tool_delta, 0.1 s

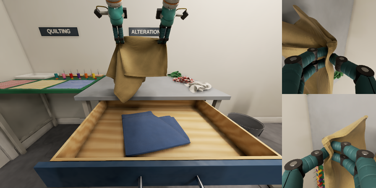R 104 -69 564, -4 71 71, 5 71 -71, 0, tips 0 -6 142, 12 10 145, -12 9 145. L -105 -68 553, -5 71 70, -5 -70 71, 0, tips 0 7 142, 12 -9 145, -12 -8 144. Base. Head 0 23. Camera 1000, 0 39 92, 100 0 0

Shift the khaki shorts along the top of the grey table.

R498476514513501502500t500518489i500483492m500484493 L502528518486497501500t500482489i500516492m500515493 B500500500
